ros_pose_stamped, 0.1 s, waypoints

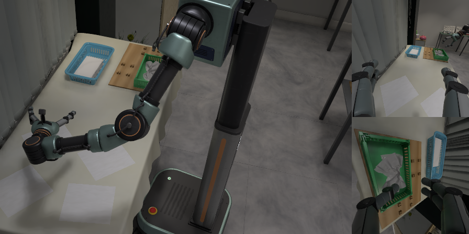R 352 -331 914, 64 12 -76, 75 14 65, 46, tips 0 -32 146, 12 31 147, -12 31 147. L 490 381 1027, 38 -89 -23, -92 -40 1, 126, tips 0 75 145, 12 -74 147, -12 -74 147. Base. Camera -214 1257 2064, 19 -70 -68, -93 -36 11
right_pose: {position: {x: 0.3520, y: -0.3314, z: 0.9140}, orientation: {x: 0.599, y: 0.722, z: 0.268, w: 0.220}}
right_gripper: {position: 0.0460}
right_thumb: {thumb_x: 0.0000, thumb_y: -0.0324, thumb_z: 0.1459}
right_index: {index_x: 0.0115, index_y: 0.0308, index_z: 0.1472}
right_middle: {middle_x: -0.0115, middle_y: 0.0306, middle_z: 0.1468}
left_pose: {position: {x: 0.4900, y: 0.3807, z: 1.0272}, orientation: {x: 0.657, y: -0.430, z: 0.516, w: 0.342}}
left_gripper: {position: 0.1261}
left_thumb: {thumb_x: 0.0000, thumb_y: 0.0751, thumb_z: 0.1454}
left_index: {index_x: 0.0115, index_y: -0.0741, index_z: 0.1465}
left_middle: {middle_x: -0.0115, middle_y: -0.0741, middle_z: 0.1465}
base: {forward: 0.0000, left: 0.0000, turn_left: 0.000}

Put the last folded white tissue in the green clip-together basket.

right_pose: {position: {x: 0.3501, y: -0.3321, z: 0.9180}, orientation: {x: 0.591, y: 0.713, z: 0.293, w: 0.241}}
right_gripper: {position: 0.0500}
right_thumb: {thumb_x: 0.0000, thumb_y: -0.0344, thumb_z: 0.1457}
right_index: {index_x: 0.0115, index_y: 0.0329, index_z: 0.1471}
right_middle: {middle_x: -0.0115, middle_y: 0.0329, middle_z: 0.1467}
left_pose: {position: {x: 0.4905, y: 0.3806, z: 1.0271}, orientation: {x: 0.657, y: -0.430, z: 0.516, w: 0.342}}
base: {forward: 0.0000, left: 0.0003, turn_left: 0.001}
